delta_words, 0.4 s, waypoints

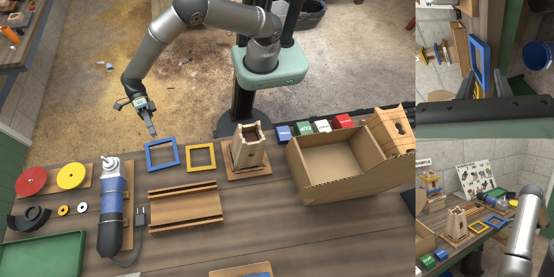R -241 687 411, 38 37 -85, -16 93 34, 34. Base. Camera 712, -5 87 48, 100 5 0

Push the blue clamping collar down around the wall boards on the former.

R right 1 down 4 near 3 tipnear 2 tipright 1 B500500500
